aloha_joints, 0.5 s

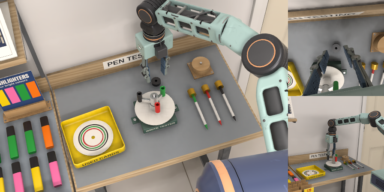R joints 14 69 60 62 -56 75 23, 658 138 63, 0 1 -100, 26 -96 -1, 48. Torso joints 309. Base. Camera -150 302 1159, 55 -8 -83, -23 -97 -6
[0.244, 1.211, 1.041, 1.087, -0.985, 1.308, 0.401, 0.35, 0.309, 0.000, 0.000, 0.000]

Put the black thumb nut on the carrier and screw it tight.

[0.235, 1.254, 1.004, 1.094, -1.000, 1.250, 0.408, 0.35, 0.309, 0.000, 0.000, 0.000]
